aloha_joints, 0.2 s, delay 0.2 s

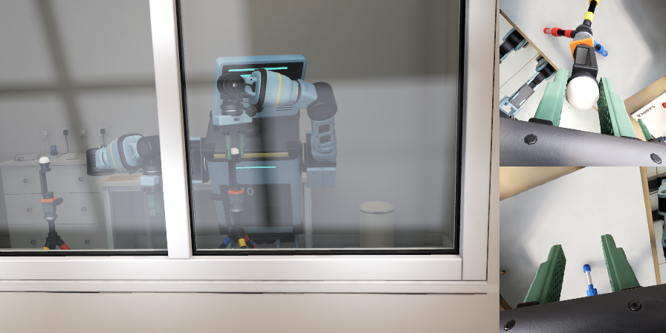R joints 131 62 -81 120 -78 103 -24, 433 -288 217, 0 -1 -100, -99 10 0, 38. L joints 164 4 -100 69 132 -99 103, 476 -17 400, 0 0 -100, 61 -79 0, 31. Torso joints 327. Base. Camera 2051 221 643, -98 -12 -17, -11 99 -4
[2.870, 0.065, -1.747, 1.205, 2.295, -1.734, 1.789, 0.28, 2.285, 1.074, -1.406, 2.096, -1.361, 1.799, -0.416, 0.35, 0.327, 0.000, 0.000, 0.000]

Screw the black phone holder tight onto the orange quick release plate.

[2.910, 0.056, -1.812, 1.207, 2.347, -1.700, 2.608, 0.26, 2.286, 1.074, -1.405, 2.095, -1.361, 1.799, -0.416, 0.35, 0.327, 0.000, 0.000, 0.000]
